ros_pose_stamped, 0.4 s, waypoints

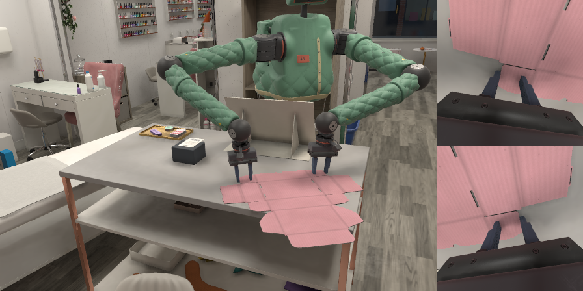R 660 -550 14, 0 7 -100, -14 -99 -7, 41. L 703 -233 15, -1 -7 -100, -14 -99 7, 41. Base. Camera 1911 -953 671, -91 22 -36, 25 97 -4
right_pose: {position: {x: 0.6596, y: -0.5497, z: 0.0144}, orientation: {x: -0.997, y: 0.070, z: 0.002, w: 0.036}}
right_gripper: {position: 0.0409}
left_pose: {position: {x: 0.7027, y: -0.2328, z: 0.0146}, orientation: {x: 0.997, y: -0.069, z: -0.003, w: 0.036}}
left_gripper: {position: 0.0411}
base: {forward: 0.0000, left: 0.0000, turn_left: 0.000}

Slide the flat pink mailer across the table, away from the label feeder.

right_pose: {position: {x: 0.6897, y: -0.5522, z: 0.0131}, orientation: {x: -0.998, y: 0.040, z: 0.000, w: 0.042}}
right_gripper: {position: 0.0400}
left_pose: {position: {x: 0.7142, y: -0.2227, z: 0.0131}, orientation: {x: 0.998, y: -0.043, z: -0.001, w: 0.039}}
left_gripper: {position: 0.0403}
base: {forward: 0.0000, left: 0.0000, turn_left: 0.001}
